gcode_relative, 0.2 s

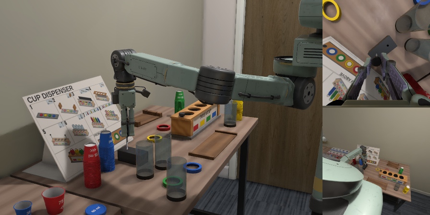R 740 207 112, 0 0 -100, -68 73 -1, 23. Base. Camera 125 1189 507, 42 -87 -26, -90 -44 -1

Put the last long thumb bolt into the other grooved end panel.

G91 G1 X0.0 Y0.1 Z3.4 A0.0 B0.0 C0.0 S13.6
